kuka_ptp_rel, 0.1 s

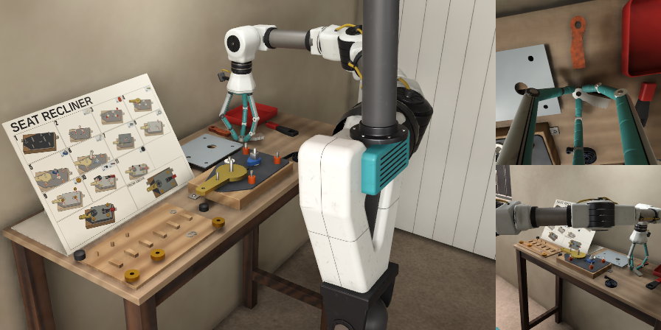R joints 109 57 -115 55 -76 83 -57, 640 -506 15, 0 0 -100, -60 -80 0, 18, tips 0 -14 199, 13 7 199, -15 9 199. Torso joints 276. Base. Camera -307 791 708, 52 -73 -44, -81 -58 1

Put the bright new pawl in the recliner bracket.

PTP_REL {A1 2.01, A2 0.70, A3 -0.65, A4 3.20, A5 -0.17, A6 0.72, A7 6.45}
GRIP(3.7)
